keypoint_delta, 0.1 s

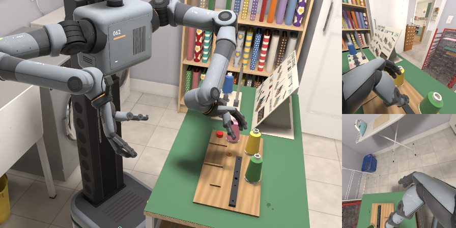R -73 623 839, 89 46 7, -28 64 -72, 96, tips 17 -13 122, 29 106 123, 6 107 125, -18 107 121. L 290 759 1073, 52 77 -37, -59 1 -81, 59, tips 17 -9 124, 27 -85 125, 6 -85 124, -13 -40 66. Base. Camera 916, 2 54 84, 100 -4 0

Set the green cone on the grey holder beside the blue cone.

R500500500i500500500m500500500r500500500 L518505459490499497494500482t500500500i500500500m500500500r500499499 B500500500
